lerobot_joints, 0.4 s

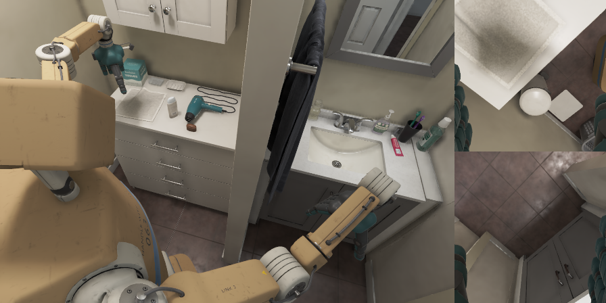R joints 57 17 61 19 -116 -81, 662 -241 1108, 0 0 -100, 0 100 0, 156, tips 0 -96 181, 43 93 184, 14 93 184, -14 93 184, -43 93 184. L joints -8 91 43 -84 86 -139, 231 868 1122, 0 0 -100, 0 -100 0, 156, tips 0 97 180, 43 -93 183, 14 -93 183, -14 -93 183, -43 -93 183. Torso joints 666. Camera 139 -339 1916, 34 53 -78, 87 -49 5
{"right_j1.pos": 57.1, "right_j2.pos": 16.5, "right_j3.pos": 60.7, "right_j4.pos": 18.9, "right_j5.pos": -116.0, "right_j6.pos": -80.8, "right_grip.pos": 100, "right_thumb_x.pos": 0.0, "right_thumb_y.pos": -95.8, "right_thumb_z.pos": 180.6, "right_index_x.pos": 42.7, "right_index_y.pos": 92.8, "right_index_z.pos": 183.7, "right_middle_x.pos": 14.2, "right_middle_y.pos": 92.8, "right_middle_z.pos": 183.7, "right_ring_x.pos": -14.2, "right_ring_y.pos": 92.8, "right_ring_z.pos": 183.7, "right_little_x.pos": -42.7, "right_little_y.pos": 92.8, "right_little_z.pos": 183.7, "left_j1.pos": -7.5, "left_j2.pos": 91.0, "left_j3.pos": 43.1, "left_j4.pos": -83.8, "left_j5.pos": 85.8, "left_j6.pos": -139.3, "left_grip.pos": 100, "left_thumb_x.pos": 0.0, "left_thumb_y.pos": 96.6, "left_thumb_z.pos": 180.2, "left_index_x.pos": 42.7, "left_index_y.pos": -93.4, "left_index_z.pos": 183.4, "left_middle_x.pos": 14.2, "left_middle_y.pos": -93.4, "left_middle_z.pos": 183.4, "left_ring_x.pos": -14.2, "left_ring_y.pos": -93.4, "left_ring_z.pos": 183.4, "left_little_x.pos": -42.7, "left_little_y.pos": -93.4, "left_little_z.pos": 183.4, "t1.pos": 666.4}

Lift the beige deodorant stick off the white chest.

{"right_j1.pos": 57.1, "right_j2.pos": 16.5, "right_j3.pos": 60.6, "right_j4.pos": 18.8, "right_j5.pos": -116.0, "right_j6.pos": -80.9, "right_grip.pos": 100, "right_thumb_x.pos": 0.0, "right_thumb_y.pos": -95.8, "right_thumb_z.pos": 180.6, "right_index_x.pos": 42.7, "right_index_y.pos": 92.8, "right_index_z.pos": 183.7, "right_middle_x.pos": 14.2, "right_middle_y.pos": 92.8, "right_middle_z.pos": 183.7, "right_ring_x.pos": -14.2, "right_ring_y.pos": 92.8, "right_ring_z.pos": 183.7, "right_little_x.pos": -42.7, "right_little_y.pos": 92.8, "right_little_z.pos": 183.7, "left_j1.pos": -11.1, "left_j2.pos": 91.7, "left_j3.pos": 47.9, "left_j4.pos": -79.7, "left_j5.pos": 81.6, "left_j6.pos": -134.5, "left_grip.pos": 93, "left_thumb_x.pos": 0.0, "left_thumb_y.pos": 84.4, "left_thumb_z.pos": 180.3, "left_index_x.pos": 42.7, "left_index_y.pos": -81.2, "left_index_z.pos": 183.5, "left_middle_x.pos": 14.2, "left_middle_y.pos": -81.2, "left_middle_z.pos": 183.5, "left_ring_x.pos": -14.2, "left_ring_y.pos": -81.2, "left_ring_z.pos": 183.5, "left_little_x.pos": -42.7, "left_little_y.pos": -81.2, "left_little_z.pos": 183.5, "t1.pos": 666.4}
